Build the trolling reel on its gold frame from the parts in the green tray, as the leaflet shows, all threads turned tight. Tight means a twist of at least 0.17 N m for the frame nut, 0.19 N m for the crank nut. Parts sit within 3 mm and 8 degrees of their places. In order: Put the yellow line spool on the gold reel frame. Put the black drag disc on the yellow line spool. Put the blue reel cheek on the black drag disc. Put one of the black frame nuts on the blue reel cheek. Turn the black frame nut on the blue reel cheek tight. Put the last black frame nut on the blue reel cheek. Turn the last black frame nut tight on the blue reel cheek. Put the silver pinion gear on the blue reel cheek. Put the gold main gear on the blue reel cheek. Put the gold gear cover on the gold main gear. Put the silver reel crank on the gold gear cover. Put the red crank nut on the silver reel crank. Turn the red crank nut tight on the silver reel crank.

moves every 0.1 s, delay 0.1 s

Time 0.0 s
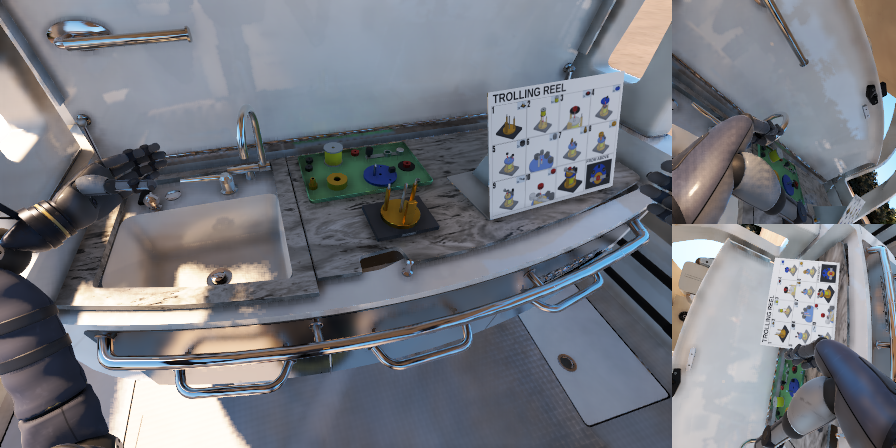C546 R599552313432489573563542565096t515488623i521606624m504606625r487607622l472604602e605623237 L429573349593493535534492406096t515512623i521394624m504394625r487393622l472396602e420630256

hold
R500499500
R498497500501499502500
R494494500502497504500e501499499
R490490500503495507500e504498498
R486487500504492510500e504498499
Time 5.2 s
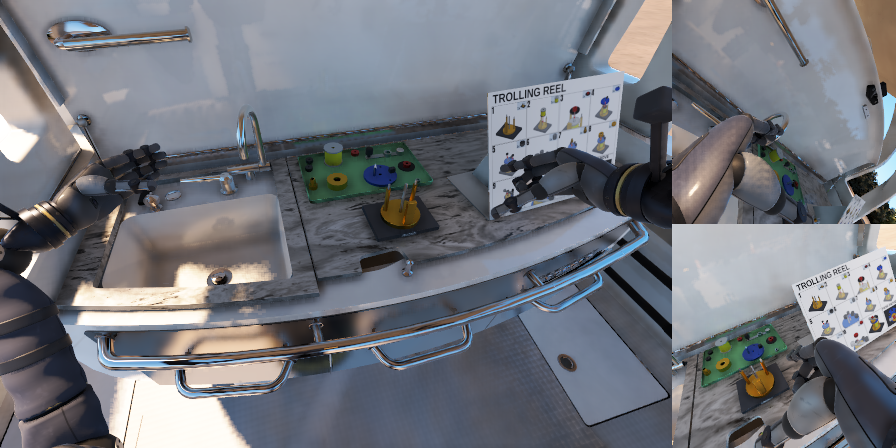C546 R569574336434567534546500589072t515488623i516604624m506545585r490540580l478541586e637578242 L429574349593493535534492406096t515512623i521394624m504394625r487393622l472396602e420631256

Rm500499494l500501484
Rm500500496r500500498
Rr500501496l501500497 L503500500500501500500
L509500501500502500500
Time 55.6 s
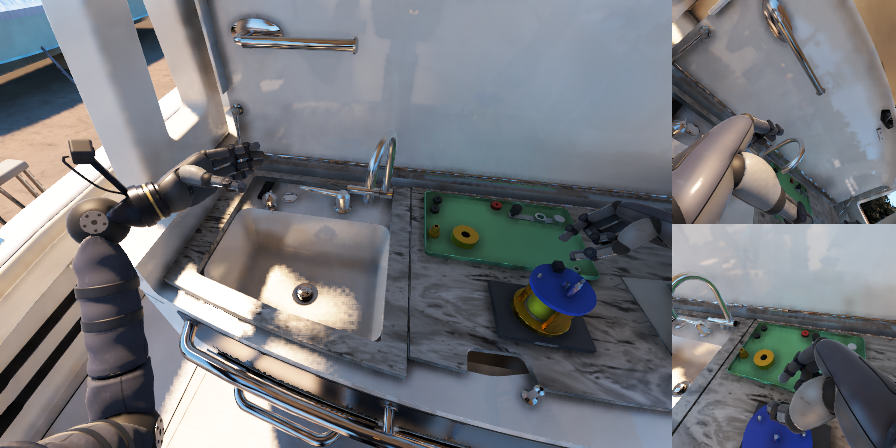C546 R601595328436576507517505598015t516525625i515568626m506543574r490540565l479540559e643560222 L468573349600493501501492400096t515512623i521394624m504394625r487393622l472396602e430631266

R476511555499491485500
R473515555500489483500
R472515554501489482500
R473516553502489481500
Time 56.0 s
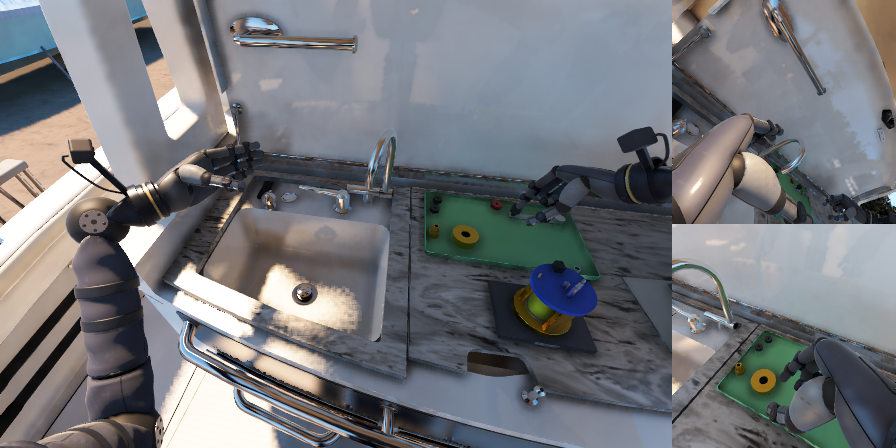C546 R590599353454589498502504600017t516525625i515569626m506543574r490540566l479540559e630580259 L468573348600493501501492400096t515512623i521394624m504394625r487393622l472396602e430631265

R474518553503489481500
R475519554504489482500
R475520553504489482500
R477521547505490484500
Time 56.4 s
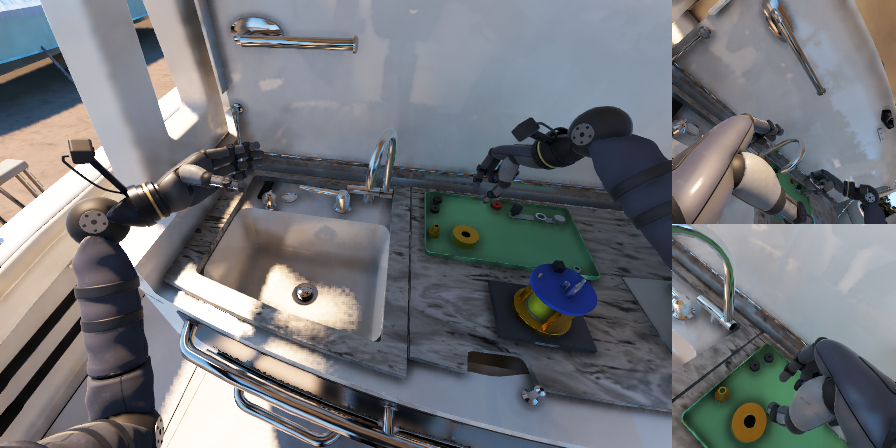C546 R581606374477597495488502599017t516525625i515569626m506543574r490540566l479540559e617579278 L468573348600493501501492400096t515512623i521394624m504394625r487393622l472396602e430631265

R480523540505491487500e462493530
R486525531504494491500
R491526522503497494500
R496523512
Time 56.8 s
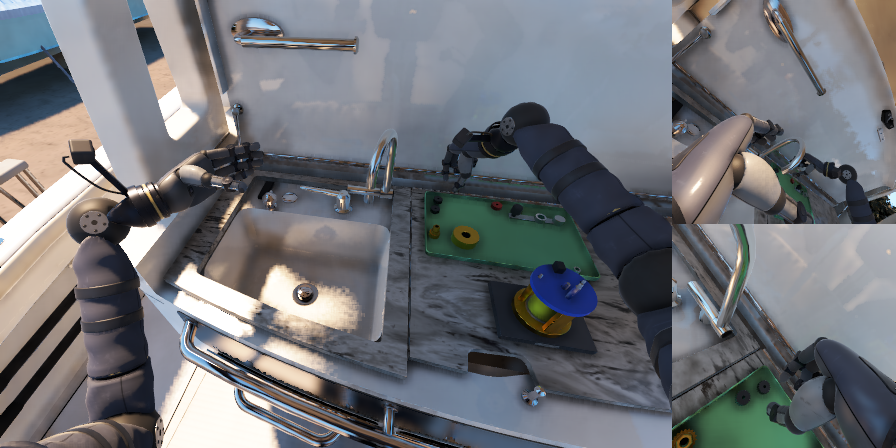C546 R573617393498600499475501597017t516525625i515569626m506543574r490540566l479540559e597577294 L468574348600493501501492400096t515512623i521394624m504394625r487393622l472396602e430631265

R499517505
R501509501
hold
hold
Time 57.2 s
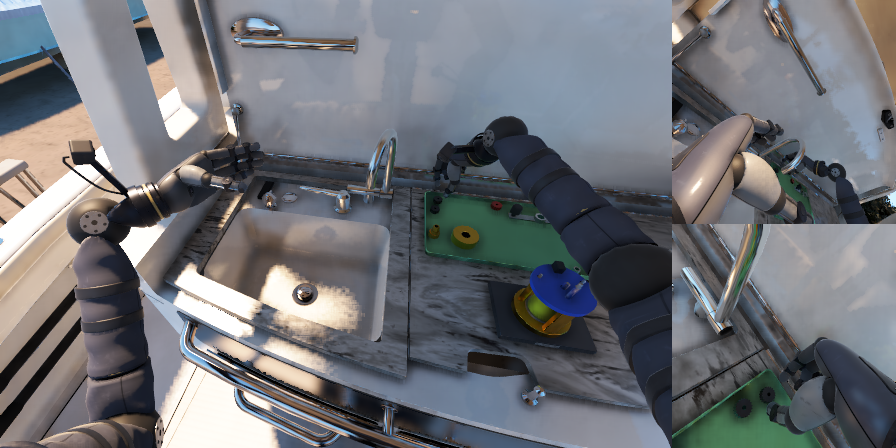C546 R572622395499600499474500597017t516525625i515569626m506543574r490540566l479540559e594578295 L468573348600493501501492400096t515512623i521394624m504394625r487393622l472396602e430631265

hold
R499507500
R499513500500500499500
R499517500
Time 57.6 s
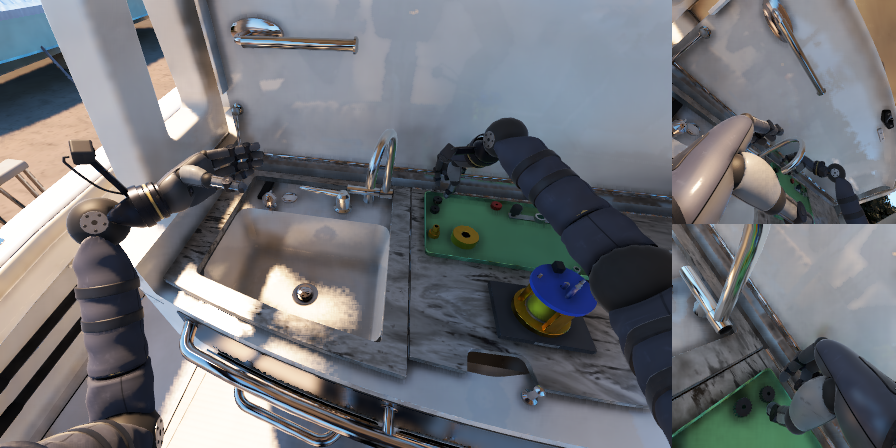C546 R572623396499600500475500597017t516525625i515569626m506543574r490540566l479540559e595579295 L468573348600493501501492400096t515512623i521394624m504394625r487393622l472396602e430631265

R499518500
R499516500501500500500
R499512500
R500507500
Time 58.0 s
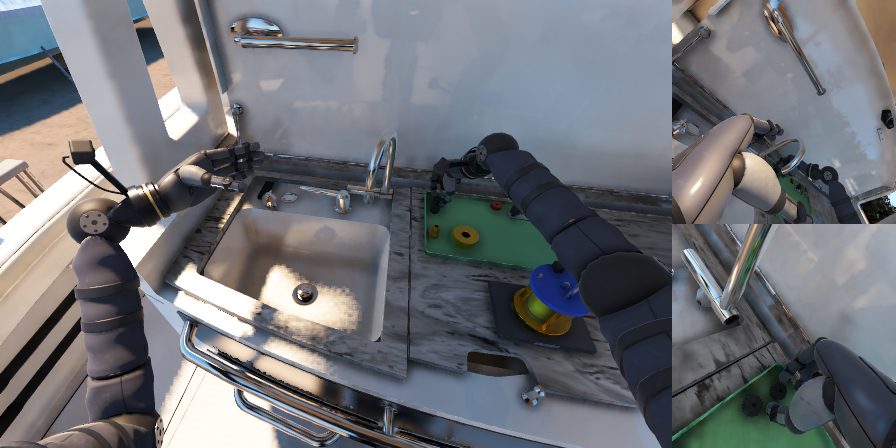C546 R572632396500600500474500597017t516525625i515569626m506543574r490540566l479540559e593583294 L468573348600493501501492400096t515512623i521394624m504394625r487393622l472396602e430631265

hold
Rt499500500
Rt499506500i499496500
Ri500495500
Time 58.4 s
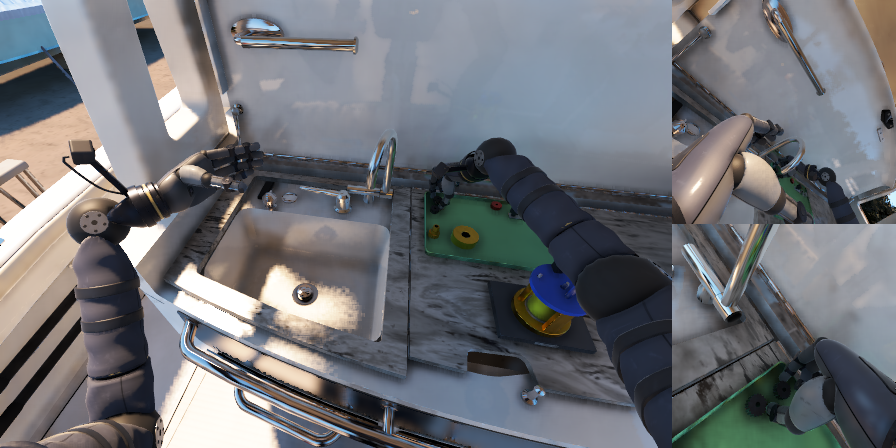C546 R572632396500600501475500597017t515524625i515568625m506543574r490540566l479540559e592583294 L468573349600493501501492400096t515512623i521394624m504394625r487393622l472396602e430631265

Rt500506500i500494500
Rt500506500i500494500
Rt500506500i500494500
Rt500502499i500497499
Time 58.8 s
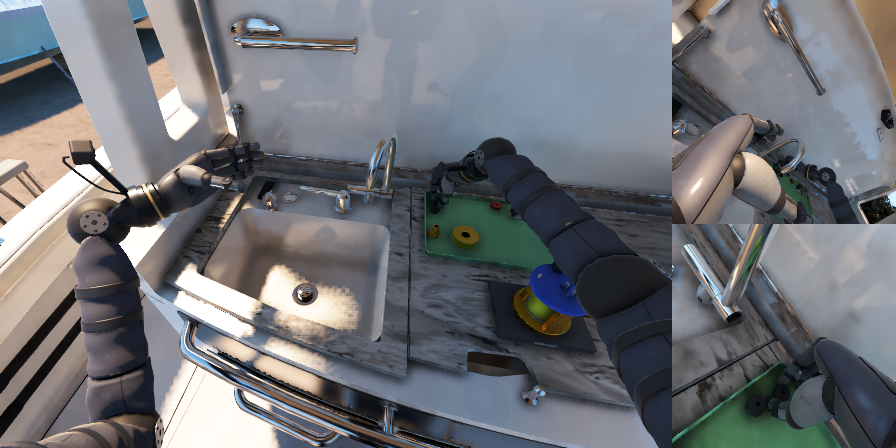C546 R572632396500600501474499597008t515530625i515563626m506543574r490540566l479540559e592583294 L468573349600493501501492400096t515512623i521394624m504394625r487393622l472396602e430631265

Rt501507497i501492497m500500499r500500499
Rt501512496i502487496m500500497r500500497l500500497
Rt501516495i502486495
Rm500500497r500500497
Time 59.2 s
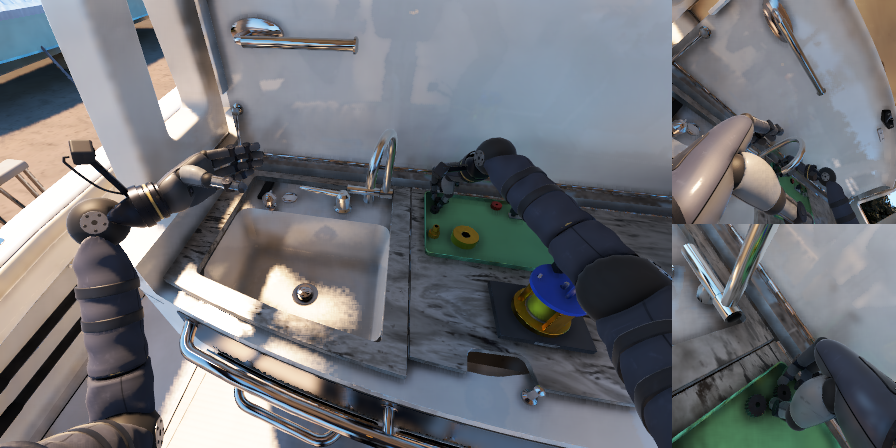C546 R572632396500600501475499597006t515531624i515561625m506543572r490540563l479540557e592583294 L468573348600493501501492400096t515512623i521394624m504394625r487393622l472396602e430631265

Rm500500497r500500497l501501498
Rt501506498i501495498m500500497l501501498
Rt501504499i501496499m500500497r500500497l501501498
Rt500496503i499505503m500500505r500500505l500499505
Rt500497503i499504503
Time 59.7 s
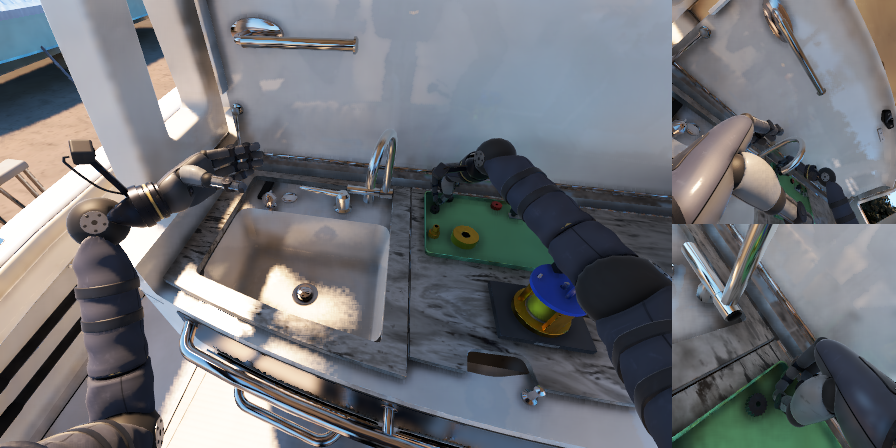C546 R572633396500600500475500597000t515540622i517552623m506544568r490540560l479541554e592583294 L468573348600493501501492400096t515512623i521394624m504394625r487393622l472396602e430631265

Rt500499502i499502502
Rt500503501i500498501
R500500500t500504500i500496500
R500495500
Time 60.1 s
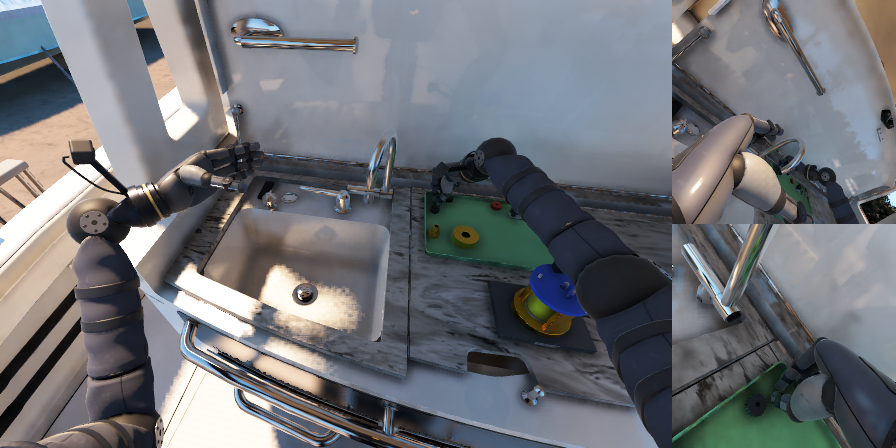C546 R572632396500600501475500597000t515540625i516555626m506544574r490540566l479539560e593583294 L468573349600493501501492400096t515512623i521394624m504394625r487393622l472396602e430631265

R500489500t500506498i501494498l500500499
R499482498500507500500t500502499i500498499
R497479494500517500500t500493500i499506500
R495483488500524500500t500485500i499514500l500500501
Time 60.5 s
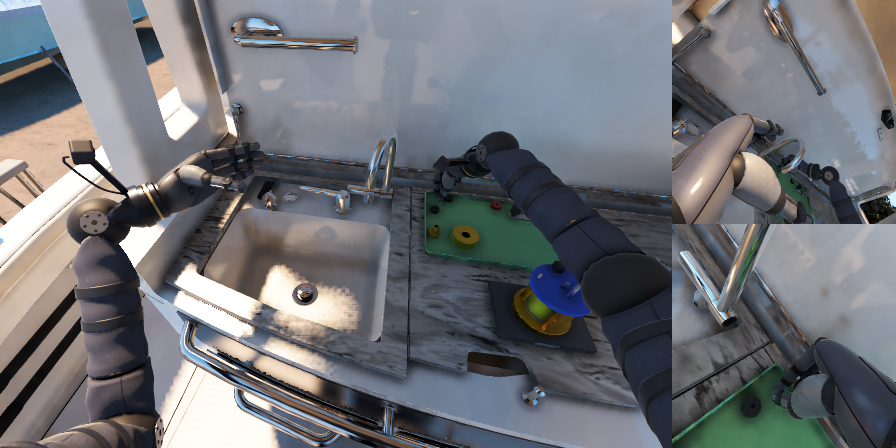C546 R571627395500600500482500598000t515541624i516553625m506544574r490540566l479539559e595581293 L468573348600493501501492400096t515512623i521394624m504394625r487393622l472396602e430631265

R493490483500527500500t500485500i499515500
R493496483499523500500
R494498487499515500500
R496499492500507500500
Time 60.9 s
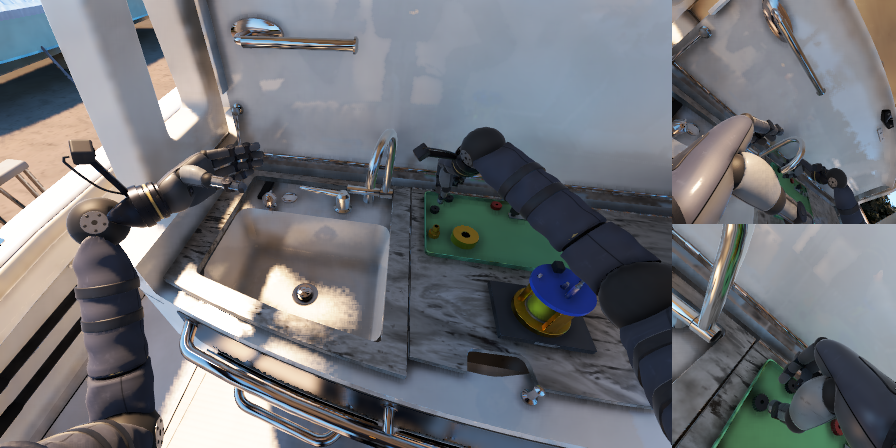C546 R569623388500600500518500598015t515526624i515568625m506544574r490540566l478539560e598583291 L468573348600493501500492400096t515512623i521394624m504394625r487393622l472396602e430631265

hold
hold
hold
R500507500499500501500
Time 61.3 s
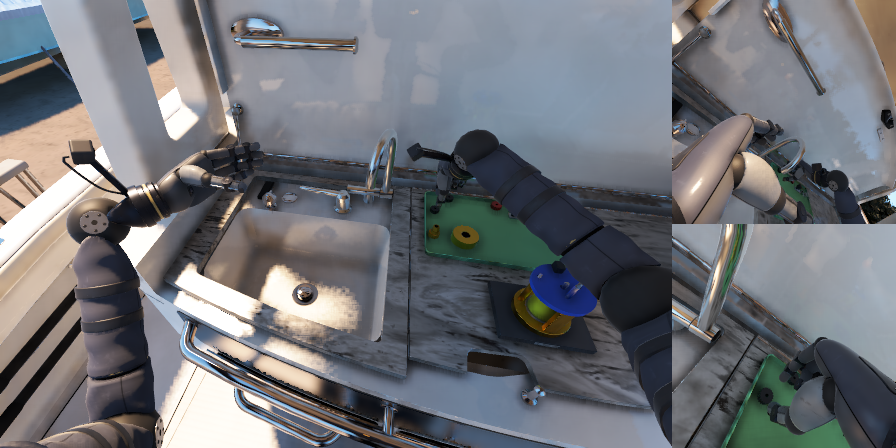C546 R568622387500600500521500598016t515525624i515569625m506544574r490540566l478539560e599583291 L468573348600493501501492400096t515512623i521394624m504394625r487393622l472396602e430631265

R500513500
R500518500
R500518500
R500516499
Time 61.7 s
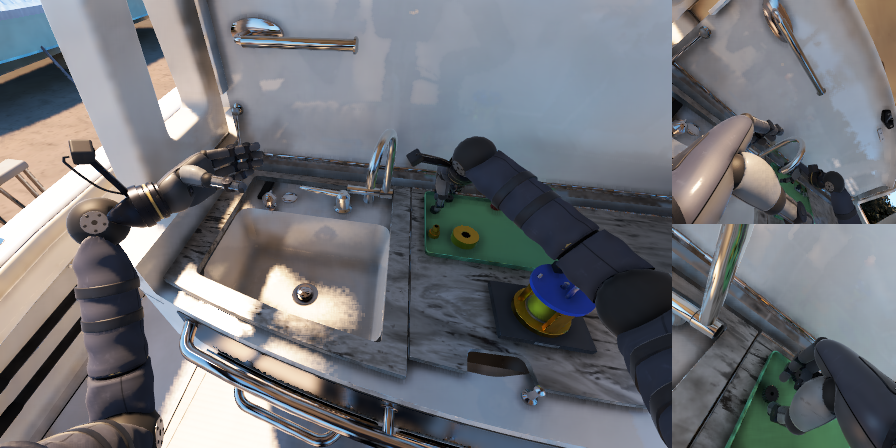C546 R568627387500600499521501598016t515525624i515569625m506544574r490540566l478539560e598585290 L468573348600493501501492400096t515512623i521394624m504394625r487393622l472396602e430631265

R499511499
R499505500
hold
hold
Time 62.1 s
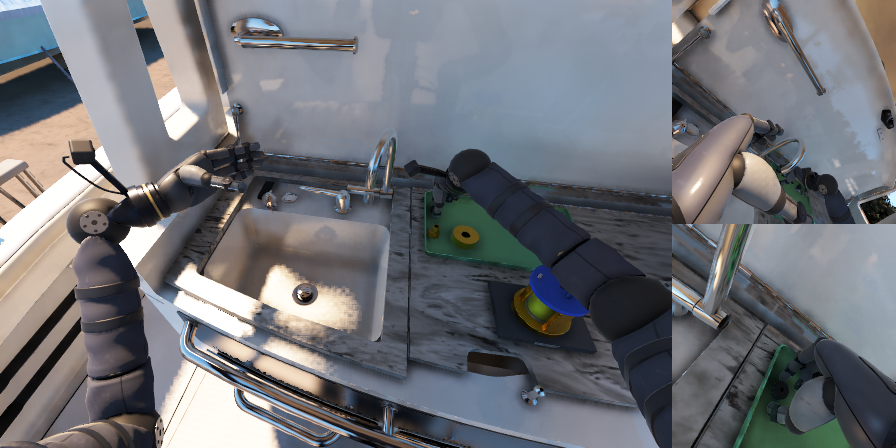C546 R568632387500600500521501598016t515525624i515569625m506544574r490540566l478539560e597587290 L468573348600493501501492400096t515512623i521394624m504394625r487393622l472396602e430631265

Rt500504500i500496500
Rt500505500
Rt500505500i500495500
Rt500504500i500495500
Rt500504500i500495500
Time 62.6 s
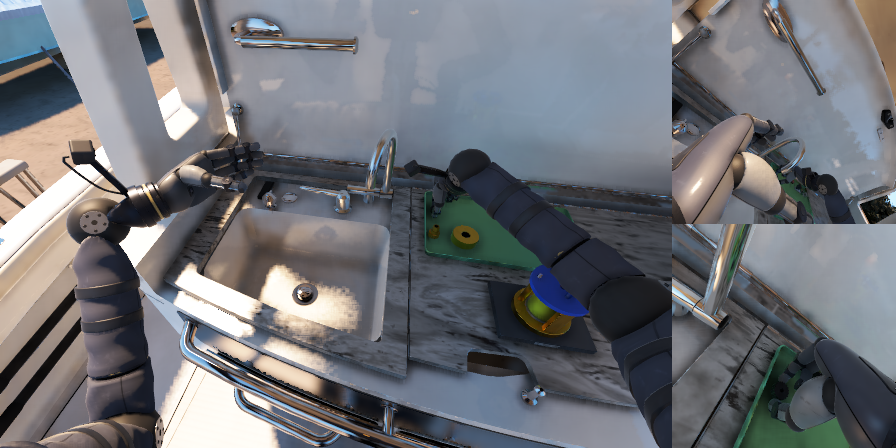C546 R568632387500600500521500598010t515530624i515565626m506544574r490540566l478539560e597587290 L468573348600493501501492400096t515512623i521394624m504394625r487393622l472396602e430631265

Rt500501499i500497499
Rt501505498i501494498m500500499r500500499l500500499
Rt501510497i502490497m500500497r500500497l501500497
Rt501512497i502489497
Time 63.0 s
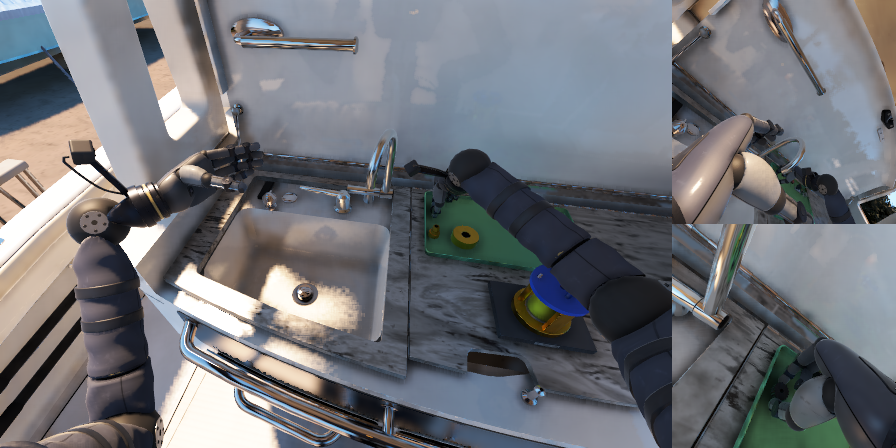C546 R568632387500600500521500598009t515530624i515563625m506544574r490540565l478539559e597587290 L468573348600493501501492400096t515512623i521394624m504394625r487393622l472396602e430631265

Rm500500497r500500497l501500497
Rm500500497r500500497l501500498
Rm500500497l500500498
Rm500500497r500500497l500500498
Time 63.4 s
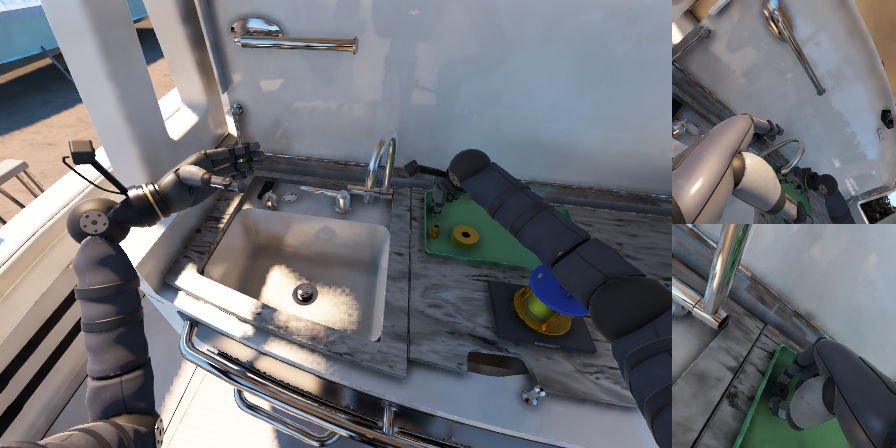C546 R568632387500600500521500598007t515531624i516563625m507544570r490540562l479540556e597587290 L468573348600493501501492400096t515512623i521394624m504394625r487393622l472396602e430631265

R500499500
R500494500m500500497r500501497l500501498
R500485500e504491502
R502473499500498500500t502510497m500500497l500501498
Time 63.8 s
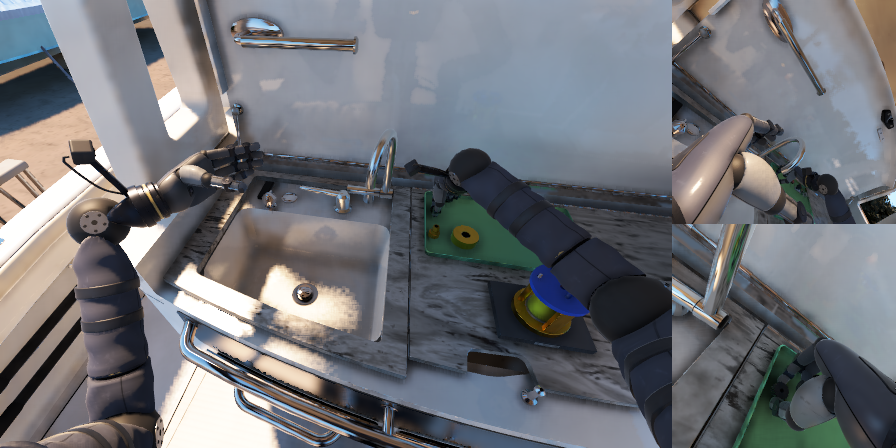C546 R568631387499600499521501598007t515531624i516563625m507544566r490540558l479540553e598586290 L468573348600493501501492400096t515512623i521394624m504394625r487393622l472396602e430631265

R507465496500495500500m500500497r499501498l500501498
R520465487500488500500
R532471478500481500500
R541486472499475501500m500501499r500502499
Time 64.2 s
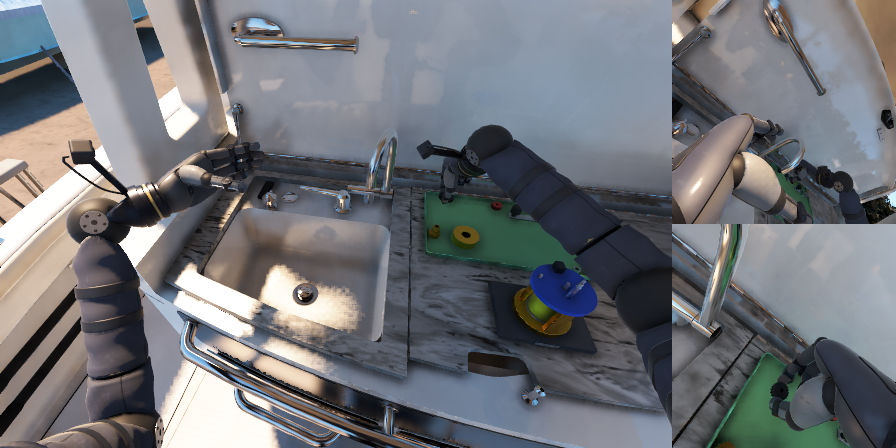C546 R574616383500600500508500600007t515531624i516563625m507544563r490541556l478541551e609581285 L468573348600492501500492400096t515512623i521394624m504394625r487393622l472396602e430631265

R544500470499472501500
R544506468500471500500
R541507466500470500500
R536504462500470501500
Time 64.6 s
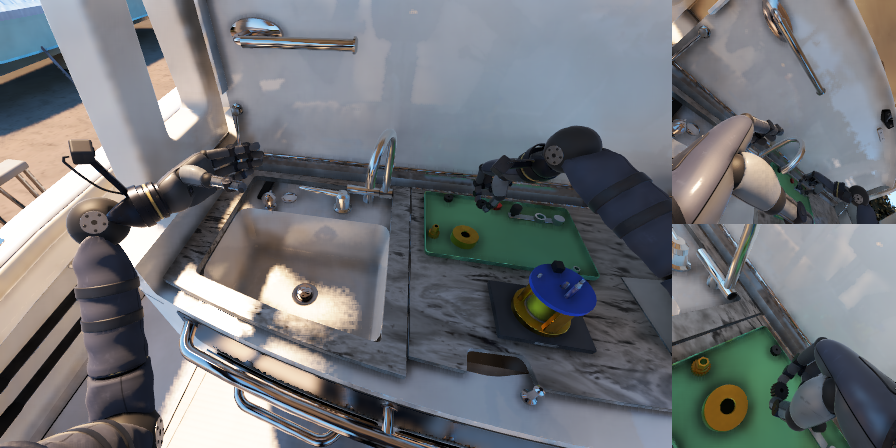C546 R590616371500600499472501596008t515531624i516563625m507545562r490543556l478541551e620581274 L468573348600493501500492400096t515512623i521394624m504394625r487393622l472396602e430631265

R530499457499471501500
R520491453499471500500
R508484451499470501500e517489475
R496478453499470501500
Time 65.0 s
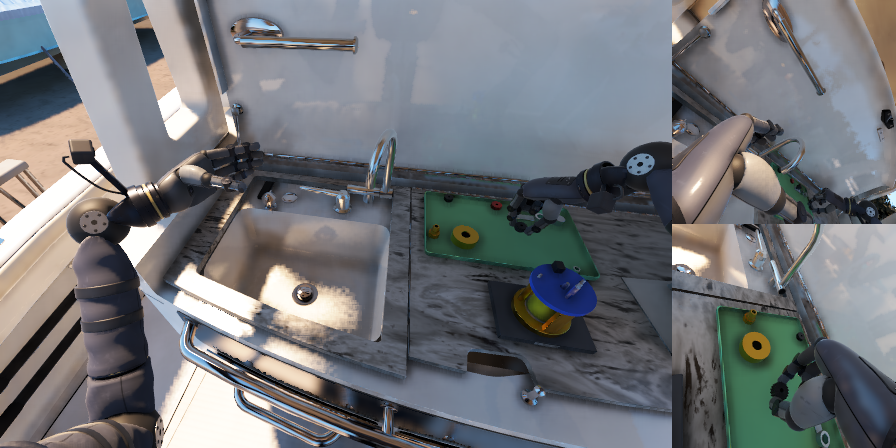C546 R603614350501600500429501570008t515531624i516563625m507545562r490543556l478541551e632578257 L468573348600493501500492400096t515512623i521394624m504394625r487393622l472396602e429631265

R486475456499471500500
R482475459499475500500
R482478461499480501500
R483487466499486501500
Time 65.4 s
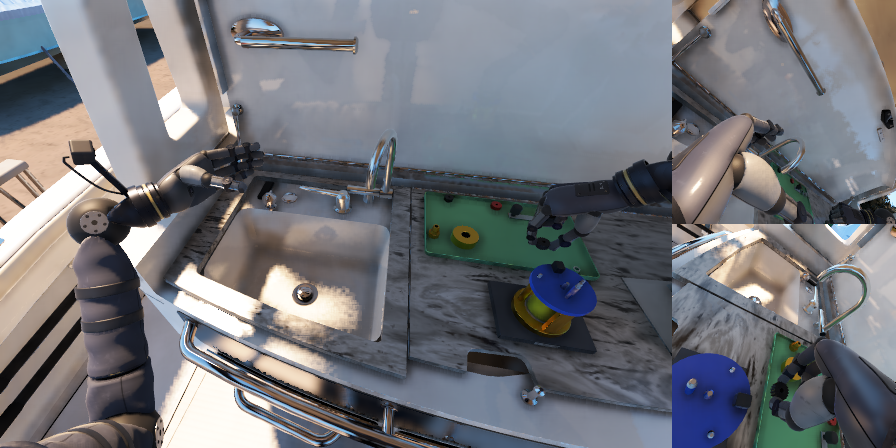C546 R597603331501600500407501537008t515531624i516563625m507545562r490543556l478541551e636574250 L468574348600493501500492400096t515512623i521394624m504394625r487393622l472396602e430631265

R487496473499492500500
R492504484
R496508493499499501500
R499506498
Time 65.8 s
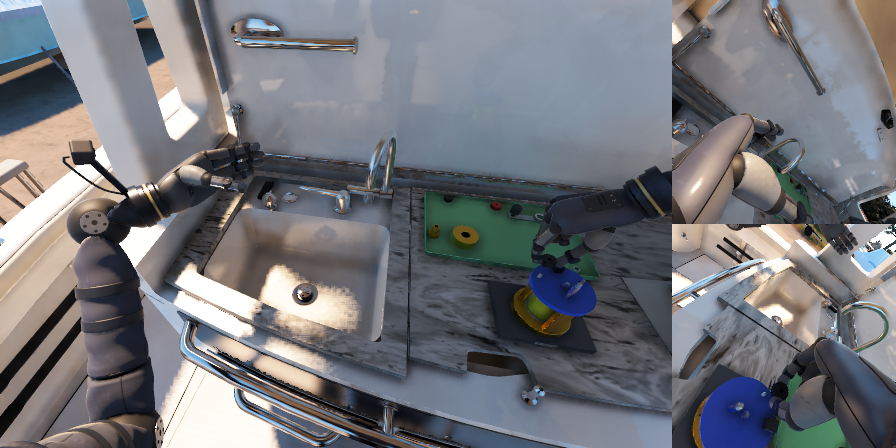C546 R592602321501600500404501527008t515531624i516563625m507545562r490543556l478541551e638573245 L468573349600493501500492400096t515512623i521394624m504394625r487393622l472396602e430631265

hold
hold
hold
R500503498
R501506497501500500500
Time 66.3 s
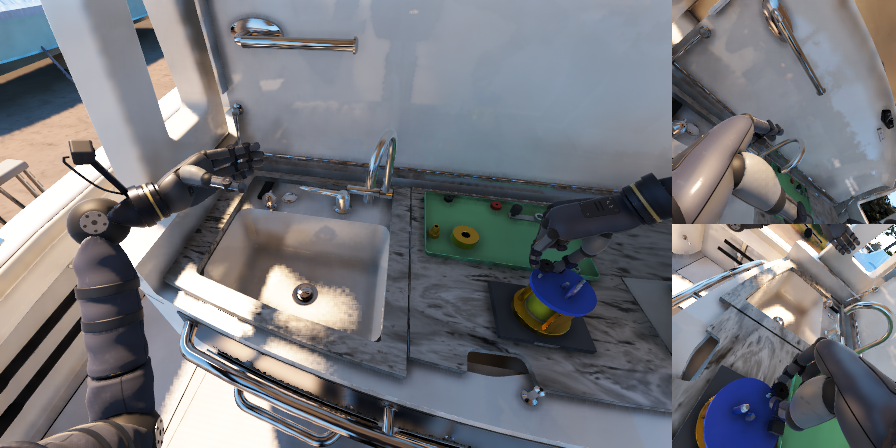C546 R592603321500600500404500526008t515531624i516563625m507545562r490543556l478541551e638573245 L468573348600493501501492400096t515512623i521394624m504394625r487393622l472396602e430631265

R501507498
R500506499
R500505500
R500504500
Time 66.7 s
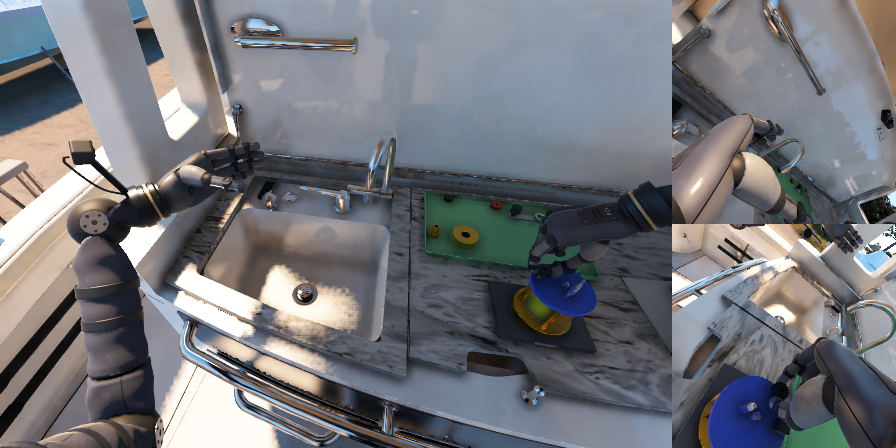C546 R592606320500600500404500526008t515531624i516563625m507545562r490543556l478541551e638574243 L468573348600493501501492400096t515512623i521394624m504394625r487393622l472396602e430631265

R500503500
hold
hold
R500500500500509500500t503512497i501488497
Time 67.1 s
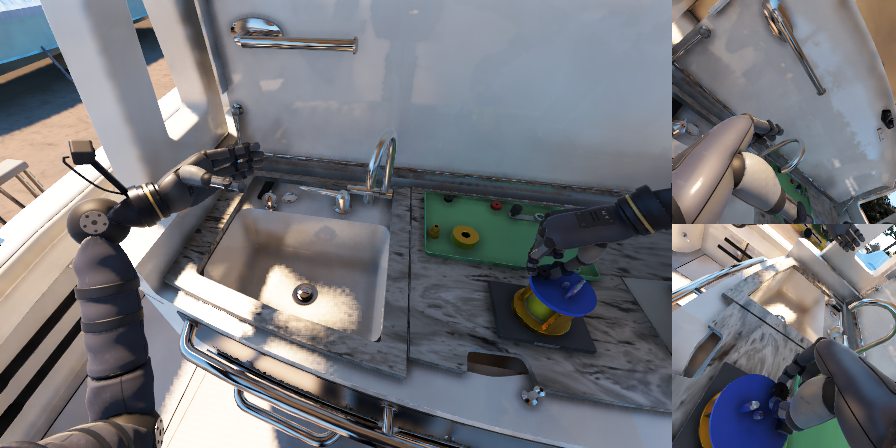C546 R592607320500600500404500526008t515531624i516563625m507545562r490543556l478541551e638574243 L468573348600493501501492400096t515512623i521394624m504394625r487393622l472396602e430631265

R500500500499520500500t503513496i501487496
R500500500499533500500
R501500500500543500500
R501500499501545500500
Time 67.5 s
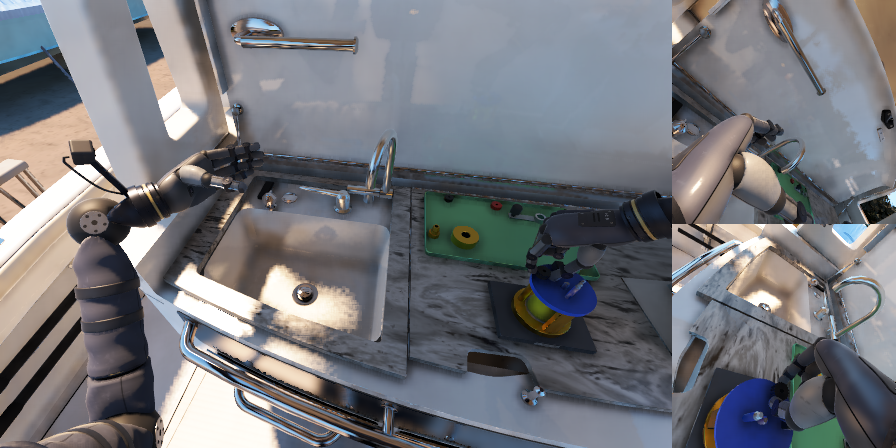C546 R593607320500600499421501561008t516531624i515562625m507545562r490543556l478541551e641569234 L468574348600493501500492400096t515512623i521394624m504394625r487393622l472396602e430631265

R500500499501543500500
R500500499500543499500
R501500499500544499500
R501500499500545500500e497507513
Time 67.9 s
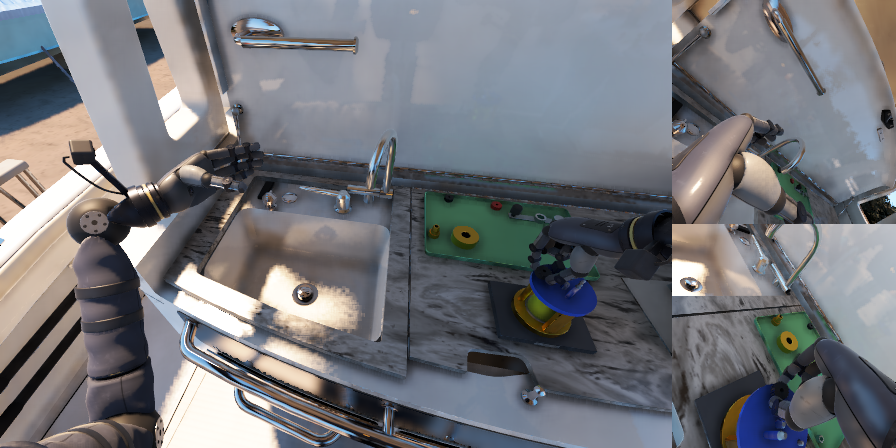C546 R593607320500600499475501597007t516532624i515563625m507545562r490543556l478541551e642566230 L468574348600493501500492400096t515512623i521394624m504394625r487393622l472396602e430631265

R501500499500547500500
R501500499500548499500
R501500499500549499500t500512497
R500500500500544499500
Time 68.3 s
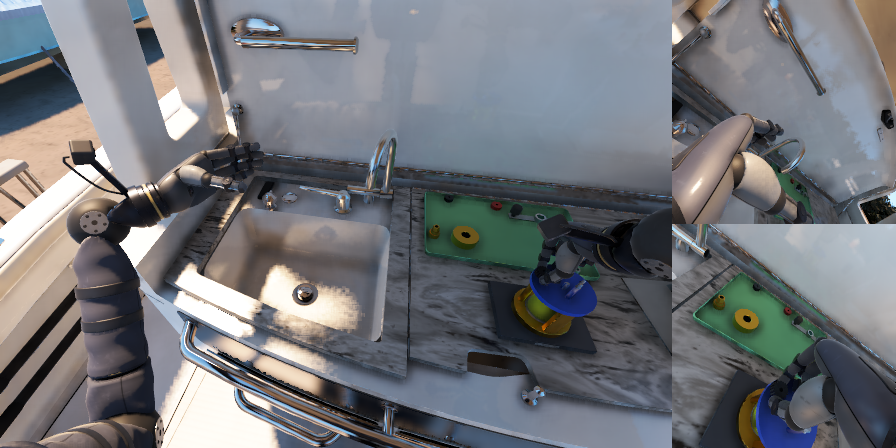C546 R593607320499600500545500589007t517532624i515563625m507545562r490543556l478541551e638575243 L468574348600493501501492400096t515512623i521394624m504394625r487393622l472396602e430631265

R500500500499533499500e484514536
R500500499499526499500e489500528
R500500499499524499500e496479525
R500500499499524499500e500459524
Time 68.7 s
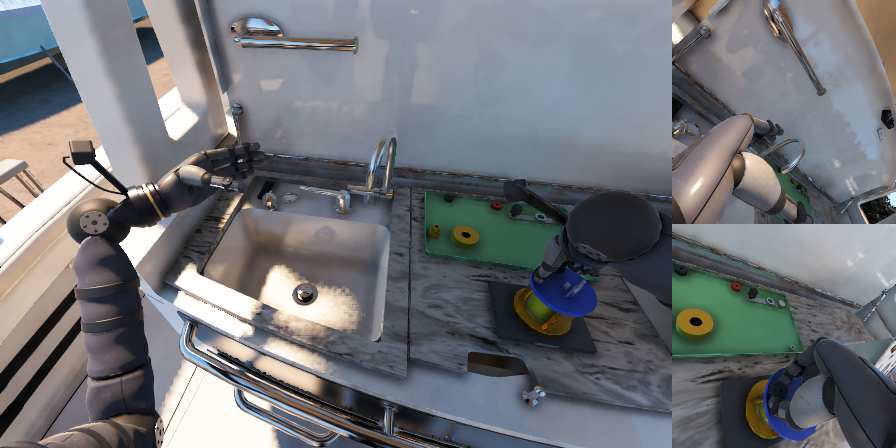C546 R593607320499600501582500557007t516532624i515563625m507545562r490543556l478541551e633575256 L468574348600493501501492400096t515512623i521394624m504394625r487393622l472396602e430631265

R500500499499525500500e498452523
R500500499499526500500e494457522
R501500498499526500500e491463521
R501500498499528500500e488467520 Le501500500
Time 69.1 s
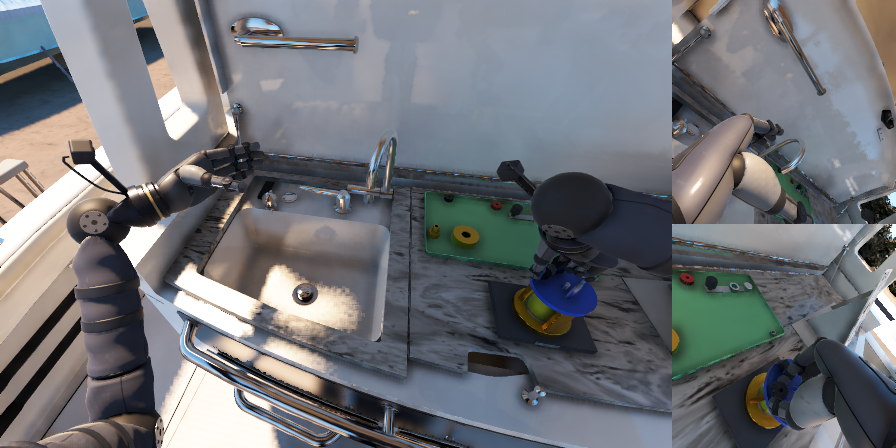C546 R593607320500600500598500522007t516531624i515562625m507545562r490543556l478541551e631556266 L468573348600493501501492400096t515512623i521394624m504394625r487393622l472396602e430631265

R501500499500531500500e485470520
R501500499500528500500e488480515
R501499499500520500500e491488510
R501500499500511500500
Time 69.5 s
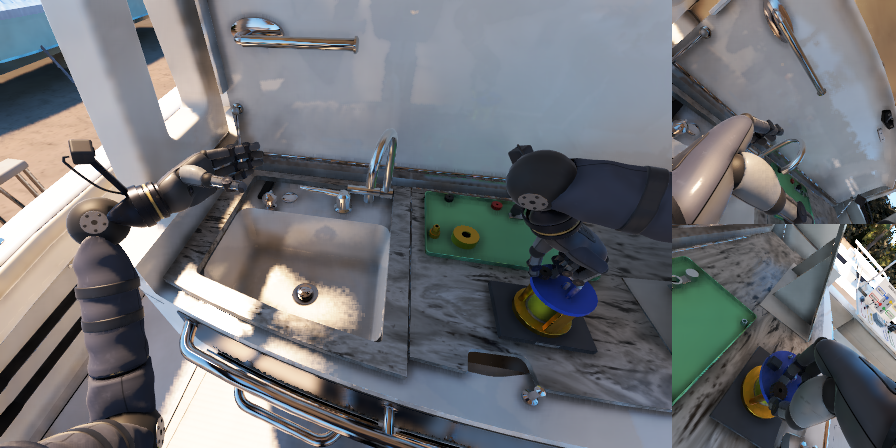C546 R593607320500600500599500483008t516531624i515562625m507545562r490543556l478541551e627548272 L468574348600493501501492400096t515512623i521394624m504394625r487393622l472396602e430631265

hold
hold
hold
R500500499500500500500
hold
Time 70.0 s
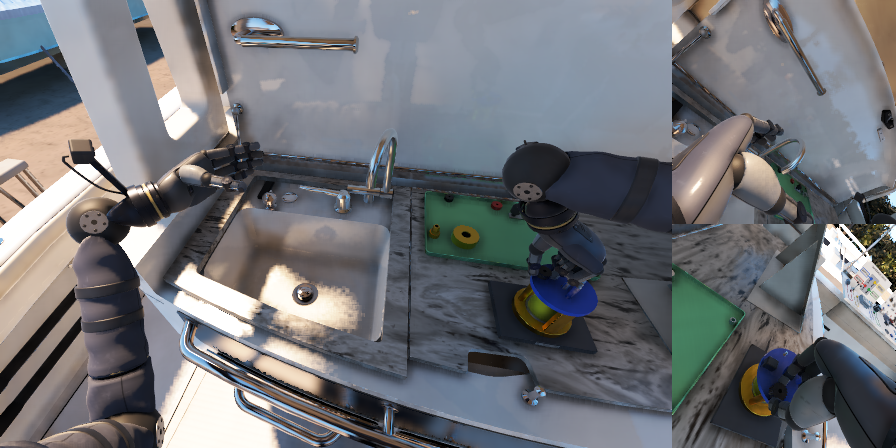C546 R593607320500600500596500473008t516530624i515561625m507545562r490543556l478541551e625546273 L468573348600493501501492400096t515512623i521394624m504394625r487393622l472396602e430631265

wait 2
Rt500511497i501492497
Rt500504499i500497499
Rt500499500i500501500
Rt500498500i500502500
Rt500497500i500503500
R500500500t500497500i500503500
